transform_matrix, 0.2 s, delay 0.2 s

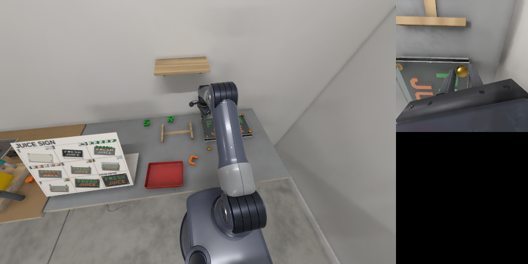R 672 10 57, 0 -1 -100, 95 31 0, 32. Base. Head -8 52. Camera 16 143 749, 61 -9 -79, -14 -99 0
matrix: -0.306 0.952 0.001 0.672 0.952 0.306 -0.006 0.010 -0.007 -0.001 -1.000 0.057; gripper: 0.032
base: 0.000 0.000 0.000
head: -0.139 0.909

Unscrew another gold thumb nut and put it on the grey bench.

matrix: 0.554 0.832 0.000 0.673 0.832 -0.554 -0.002 0.010 -0.002 0.001 -1.000 0.057
head: -0.138 0.909
